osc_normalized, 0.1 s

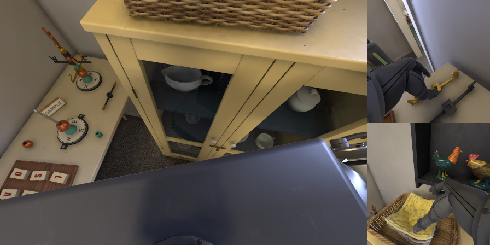R 394 -188 675, 31 59 -74, 94 -30 16, 81, tips 13 -10 103, 18 89 104, 3 90 105, -11 90 102, -24 88 86. L -135 548 60, -31 21 -93, 55 83 1, 22, tips 13 -16 104, 13 -63 105, 5 -36 62, -8 -34 55, -18 -33 50. Base. Camera 109 -10 611, 41 -8 -91, -19 -98 0

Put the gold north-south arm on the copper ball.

[0.000, 0.000, 0.000, 0.000, 0.000, 0.000, -1.00, 0.000, 0.000, 0.000, 0.000, 0.000, 0.000, 0.000, 0.000, 0.000, 0.000, 0.000, 0.000, 0.000, 0.000, 0.000, 0.000, 0.002, -0.006, 0.000, 0.000, 0.000, 0.46, 0.000, 0.000, 0.000, 0.000, 0.000, 0.000, 0.000, 0.000, 0.000, 0.000, 0.000, 0.000, 0.000, 0.000, 0.000, 0.000, 0.000, 0.000]
